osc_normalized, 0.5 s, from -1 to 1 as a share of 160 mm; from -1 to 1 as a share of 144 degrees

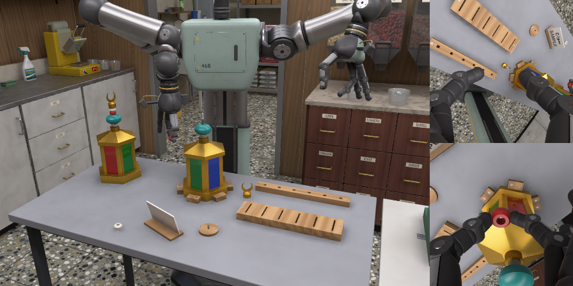R 468 -129 1071, 1 0 -100, -89 -45 -1, 17, tips 0 -19 145, 23 79 144, 0 16 146, -23 79 145. L 523 358 1244, 26 -35 -90, 23 -88 41, 40, tips 0 30 145, 23 -103 129, 0 -28 147, -23 -102 129. Base. Camera 1613 140 1489, -93 -10 -36, -10 99 -2

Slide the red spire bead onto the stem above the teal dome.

[-0.253, 0.382, 0.596, -0.001, -0.001, 0.097, 0.97, 0.000, 0.000, 0.000, 0.000, 0.000, 0.000, 0.000, 0.000, 0.000, 0.000, 0.000, 0.000, 0.000, 0.000, 0.000, 0.000, 0.000, 0.000, 0.36, 0.000, 0.000, 0.000, 0.000, 0.000, 0.000, 0.000, 0.000, 0.000, 0.000, 0.000, 0.000, 0.000, 0.000, 0.000]
